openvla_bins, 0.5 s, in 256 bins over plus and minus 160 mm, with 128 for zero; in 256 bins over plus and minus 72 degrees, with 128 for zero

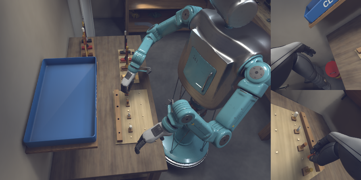R -49 5 1301, -4 63 77, -68 55 -49, 3, tips 16 36 124, 24 55 125, 7 53 126. L 60 223 871, -4 63 77, 90 -31 30, 96, tips 15 12 123, 21 -106 124, 4 -106 125. Base. Camera 1104, 4 -63 -77

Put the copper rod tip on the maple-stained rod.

131 71 106 130 105 100 0 128 130 127 128 127 128 128 127 128 128 128 128 128 128 128 255 128 128 128 128 128 128 128 128 128 128 128 128
